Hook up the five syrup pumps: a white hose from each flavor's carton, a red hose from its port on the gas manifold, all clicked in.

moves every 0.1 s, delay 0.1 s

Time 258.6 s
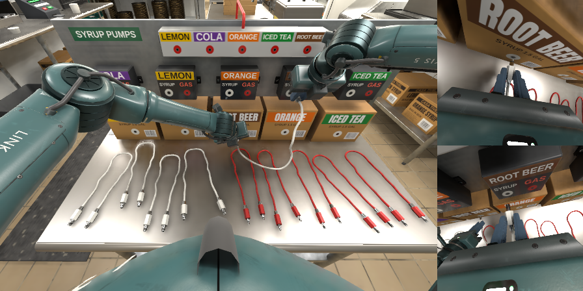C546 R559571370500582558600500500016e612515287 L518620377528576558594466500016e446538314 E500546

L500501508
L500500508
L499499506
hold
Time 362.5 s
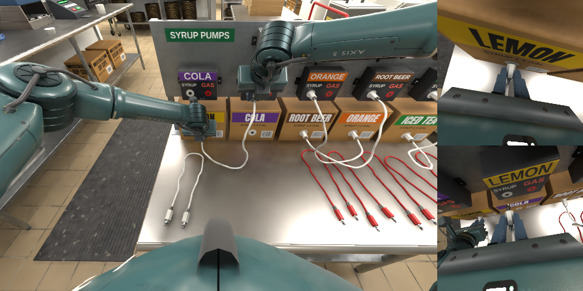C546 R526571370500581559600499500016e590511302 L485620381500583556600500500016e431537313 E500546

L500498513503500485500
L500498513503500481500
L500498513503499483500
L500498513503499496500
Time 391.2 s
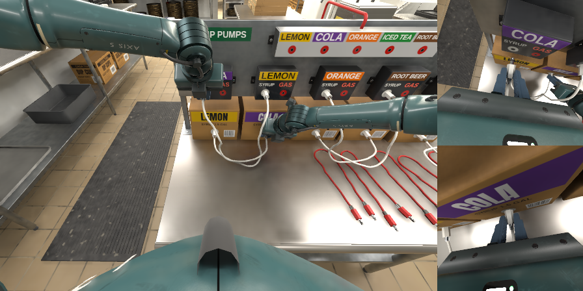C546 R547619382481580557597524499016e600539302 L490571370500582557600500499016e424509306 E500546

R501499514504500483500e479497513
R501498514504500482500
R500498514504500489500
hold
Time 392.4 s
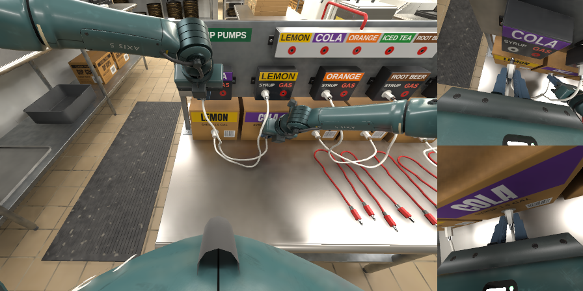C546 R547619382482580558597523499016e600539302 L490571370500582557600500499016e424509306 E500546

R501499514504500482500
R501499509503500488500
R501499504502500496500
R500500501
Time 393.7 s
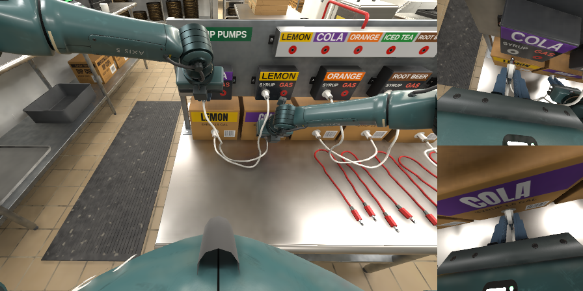C546 R547619381500582558600501499016e594537305 L490575374501582557600500499016e426511307 E500546

L500504508
L500502507
L500501507
L500500507
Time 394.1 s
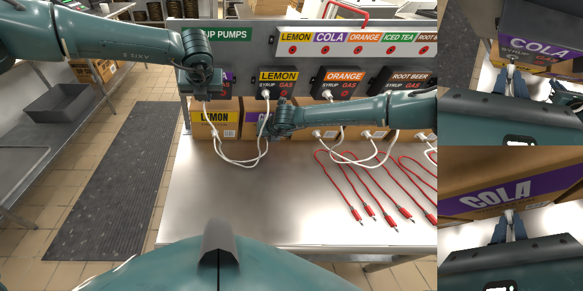C546 R547619381500582558600501499016e595537305 L490577377501582557600500499016e427513308 E500546

L500499507
L500500505
hold
hold
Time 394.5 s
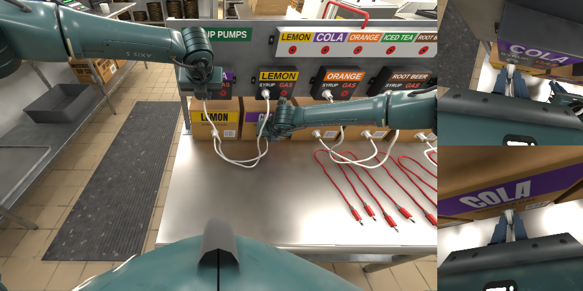C546 R547619381500582558600501499016e594537305 L490577379501583556600500499016e428514308 E500546

L500500505501500500500
L500500508
L500500511502500500500
L500499512
L500499514
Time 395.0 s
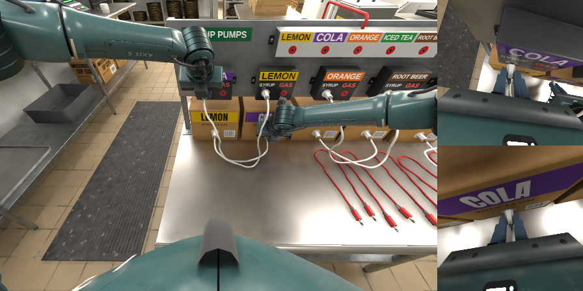C546 R547619382500582558600501499016e594537305 L490577380500583556600500499016e429514309 E500546

L500499516503500498500
L500499516504500491500
L500499513504500484500
L500498512503500481500
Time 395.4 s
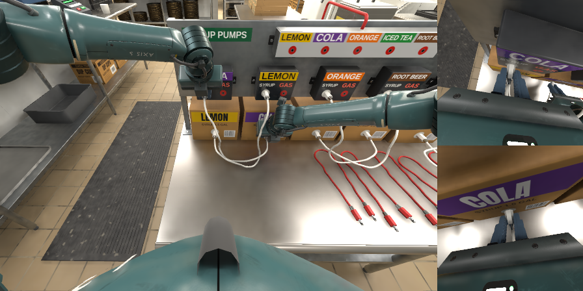C546 R547619382500581558600501499016e594537306 L490577382506582556600493499016e425516309 E500546

L500498512503500483500
L500498512503500496500
L500498512503500509500e517492503
L500498512504500517500
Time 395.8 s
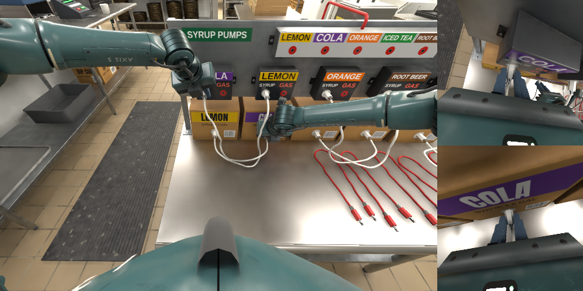C546 R547619382500581558600501499016e595537305 L490577381517581556598480499016e422517308 E500546

L501498512504500517500
L501498512504500511500
hold
hold
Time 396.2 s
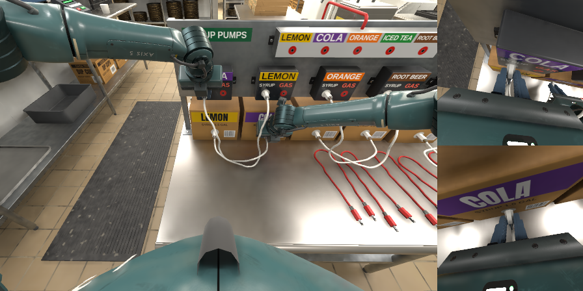C546 R547619382500581558600501499016e594537305 L490577382500583556600500499016e429514309 E500546

L500498513504500492500
L500499514504500484500
L500499514504500480500
L500498514504500483500
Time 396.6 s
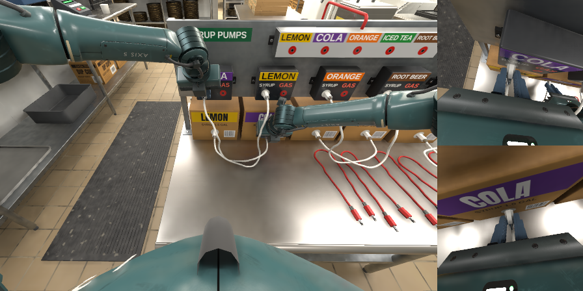C546 R547619382500581558600501499016e594537306 L490577382509582556599490499016e425516309 E500546

L500499514504500495500
L500499514504499509500
L500499514504500517500
L500499513504500518500
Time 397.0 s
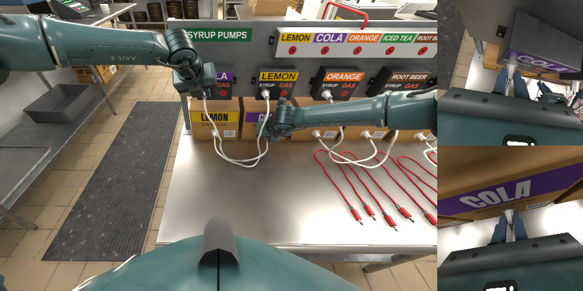C546 R547619382500581558600501499016e594538306 L490577382511582556599487499016e425516309 E500546

L500499509503500511500
L500499504502500503500
L500500501501501500500
L500500499
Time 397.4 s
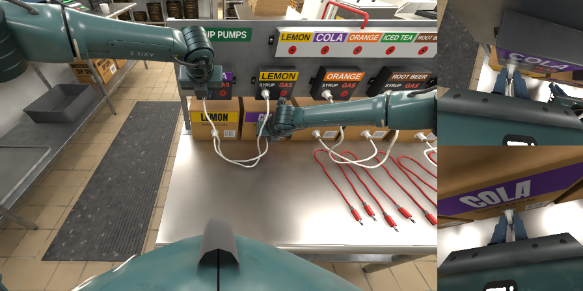C546 R547619381500581558600501499016e595537305 L489577381500583556600500499016e429514309 E500546

L501500498
hold
L501500498500500500500
hold
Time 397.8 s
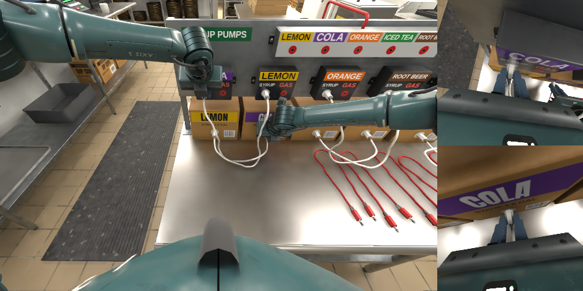C546 R547619381500581558600501499016e595537305 L489577381501582557600500499016e428514308 E500546

R501500499499500500514 L500500498500500500514
hold
hold
hold
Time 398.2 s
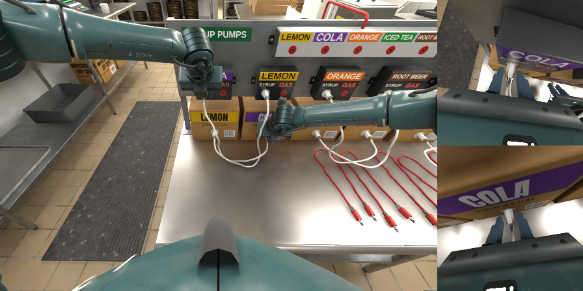C546 R547619381500582558600501499030e595537305 L489577380501582557600500499030e428514308 E500546

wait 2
R500499499 L500499499
R500494496 L500495497
R500488491 L500489492
R503478481500501500500 L498480484499499500500
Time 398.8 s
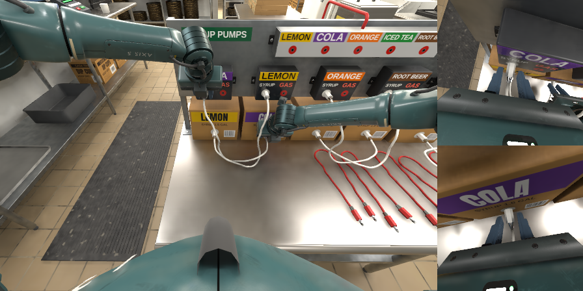C546 R547618380500582557600501499030e596535304 L489576379501582557600500499030e427513308 E500546

R508470471500503500500e521479485 L493474476498498500500
R519471461500507500500e528478478 L481476468496495500500
R528476456499511500500 L470483463494492500500
R529477461496512500500 L461487459491489499500e468484479
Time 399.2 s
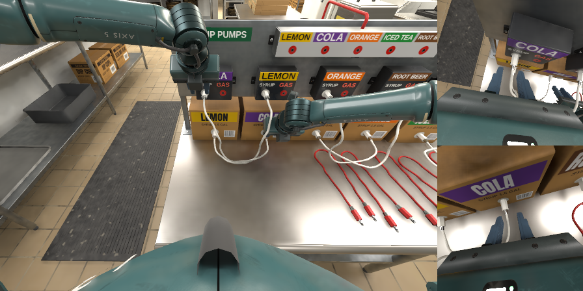C546 R553606366505582557600501491030e608527295 L484566368498585553600500504030e418505302 E500546

R525476470495511500500 L458489458490487499500
R517481481495508501500 L459491462491488499500
R510486490496505501500 L465492469492490499500
R508487493495505501500 L473494478493492499500
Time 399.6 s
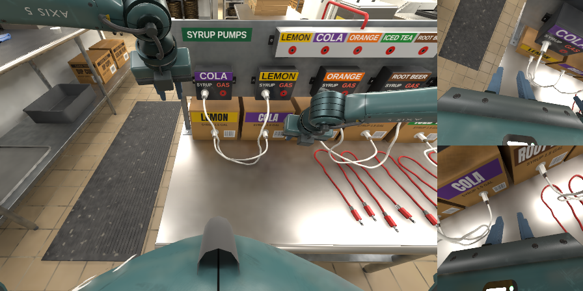C546 R562597354511586551597501477030e615523287 L467561351491591541598500521030e404501292 E500546

R509484492494506501500 L482496486495494499500
R513477489493507502500 L487497491496495499500
R515472486492509503500 L487497491497496499500
R512475487493508502500 L480495486495494499500
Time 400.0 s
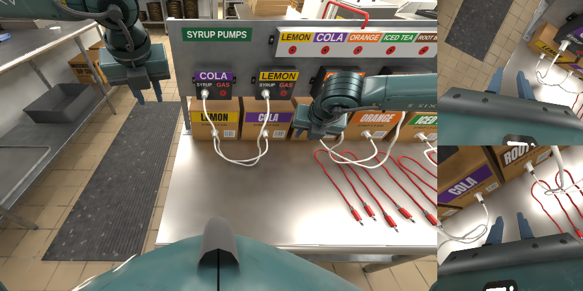C546 R566590351513589543595501469030e617520284 L460559345490593535596500529030e400502289 E500546

R508483491494506501500 L472492481494491498500
R507486493495505501500 L469490481493490497500e479501480
R507485493496505502500 L470491483493490497500e482502481
R510477489494507503500 L478493488495493498500
